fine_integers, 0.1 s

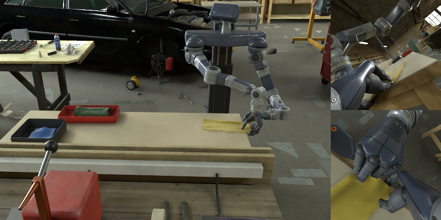R 539 88 828, 9 -64 -77, 1 77 -64, 37, tips 15 21 124, 24 73 125, 7 73 125, -10 41 66, -22 39 59. L 444 97 838, 13 -76 -64, -11 63 -77, 0, tips 14 -39 126, 24 -49 125, 7 -52 126, -11 -42 56, -22 -42 51. Base. Camera 2216 -307 1744, -90 -4 -43, -4 100 -1
53950,8808,82811,-299,28771,-10358,3723,1491,2082,12432,2360,7301,12535,653,7309,12545,-1023,4053,6576,-2166,3935,5926,44418,9700,83761,-2330,27763,-12950,0,1411,-3895,12567,2357,-4937,12545,667,-5192,12630,-1054,-4244,5600,-2192,-4173,5106,0,0,0

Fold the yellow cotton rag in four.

53928,8180,83051,-349,28732,-10661,3752,1512,2131,12436,2357,7308,12533,581,7293,12541,-1025,4058,6593,-2103,3985,5903,44423,9711,83733,-2337,27765,-12947,18,1831,-6957,11203,1930,-3543,11980,449,-3765,11779,-1058,-4234,5567,-2145,-4177,5107,-2,-12,-1
